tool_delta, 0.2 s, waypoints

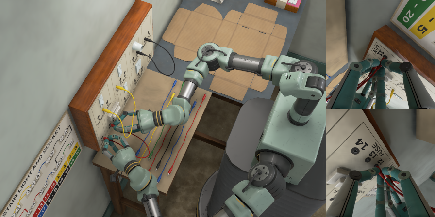R -180 1459 743, -97 20 -11, 17 32 -93, 6, tips 0 -12 146, 10 5 146, -9 5 146. L -207 1459 682, -58 23 78, -80 -37 -48, 6, tips 0 10 145, 10 -6 145, -11 -5 145. Base. Camera 1660, 0 87 49, 100 0 0

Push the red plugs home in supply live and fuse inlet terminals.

R500498503500500500499t500517491i478488485m521489485 L501503504500500500494t500487493i481511486m519510487 B500500500
